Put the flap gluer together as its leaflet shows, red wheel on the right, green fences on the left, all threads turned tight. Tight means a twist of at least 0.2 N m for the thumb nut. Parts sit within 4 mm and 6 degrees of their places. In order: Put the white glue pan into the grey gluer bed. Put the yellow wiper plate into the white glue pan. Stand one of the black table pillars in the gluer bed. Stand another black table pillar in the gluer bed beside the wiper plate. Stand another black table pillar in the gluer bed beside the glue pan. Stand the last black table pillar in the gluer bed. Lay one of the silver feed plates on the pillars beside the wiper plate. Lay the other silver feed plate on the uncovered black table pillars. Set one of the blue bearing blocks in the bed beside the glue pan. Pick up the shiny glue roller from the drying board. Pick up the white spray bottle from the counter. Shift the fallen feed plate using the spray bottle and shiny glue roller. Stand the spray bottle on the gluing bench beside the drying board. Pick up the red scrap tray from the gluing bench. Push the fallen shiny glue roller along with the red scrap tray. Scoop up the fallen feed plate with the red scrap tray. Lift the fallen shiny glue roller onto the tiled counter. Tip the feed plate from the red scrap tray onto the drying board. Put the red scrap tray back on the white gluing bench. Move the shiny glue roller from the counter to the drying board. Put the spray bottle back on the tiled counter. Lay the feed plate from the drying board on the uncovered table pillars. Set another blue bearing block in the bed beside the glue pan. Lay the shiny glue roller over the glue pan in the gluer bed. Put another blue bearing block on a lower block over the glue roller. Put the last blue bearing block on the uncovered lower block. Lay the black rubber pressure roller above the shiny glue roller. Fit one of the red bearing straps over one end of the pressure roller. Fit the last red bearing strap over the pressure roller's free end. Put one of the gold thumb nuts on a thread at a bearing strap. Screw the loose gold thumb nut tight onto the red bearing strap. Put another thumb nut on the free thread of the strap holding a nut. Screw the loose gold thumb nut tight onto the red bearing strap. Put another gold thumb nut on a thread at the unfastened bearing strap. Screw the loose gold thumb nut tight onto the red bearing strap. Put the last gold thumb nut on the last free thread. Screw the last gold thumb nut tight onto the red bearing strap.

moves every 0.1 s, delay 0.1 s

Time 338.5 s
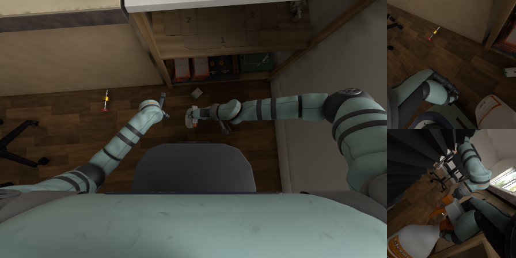C586 R502666276469594511405469501025t513519604i518555605m504558605e596590269 L468682278559581497581441491000t512462604i519456605m503457605e421613219 E500562

R501477500e496475491 L500479499e503474502
R500478499e494476491 L500480499e503474503
R500477498e494475492 L500479499e503474502
R500478498e495475492 L499480498e504475502
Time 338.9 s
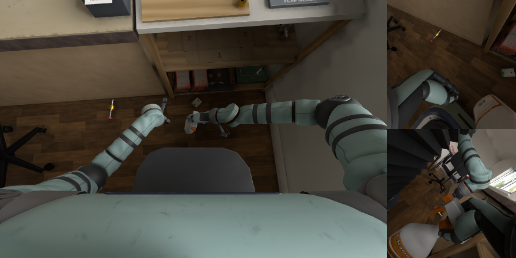C582 R502671284469595511405469501025t516519604i517556605m504557604e594592272 L468687286558581497581441491000t512462604i519456605m503457605e422615226 E500562

R500479499e494476493 L499481498e504475502
R501479498t501535485e494476493 L500481498499500500500e504475503
R501482497499500500500e492478492 L501485497e505475504
R500489497e491484492 L500491497499500500500e505479505
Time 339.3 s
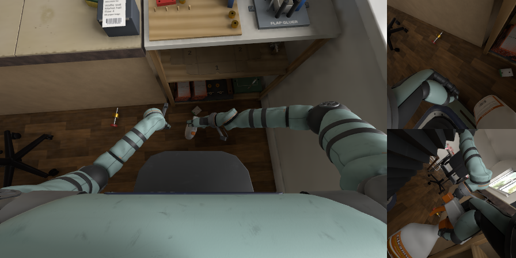C578 R502675290469595511405469501025t516519604i517555605m504556604e591594275 L468692292559581496581441491000t512462604i519456605m503457605e423616233 E500562

L499497498
Rt500535485i500483494
R501497500 L500499500
R501495501500500501500
